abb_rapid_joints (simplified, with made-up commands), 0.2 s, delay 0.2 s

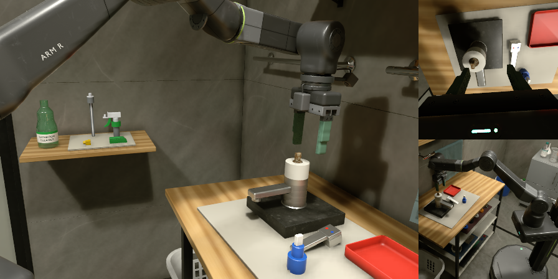R joints 24 67 31 1 84 14, 693 -348 202, -3 2 -100, -61 -79 0, 71. Torso joints 488. Camera -60 -506 410, 85 46 -26, 48 -88 1
MoveAbsJ [23.8,66.8,30.8,0.6,84.4,13.8], v10, fine, tool0;
g_MoveTo 70.8;
Set_torso [488.4];

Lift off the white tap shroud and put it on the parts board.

MoveAbsJ [21.1,66.8,31.7,0.0,81.5,16.6], v60, fine, tool0;
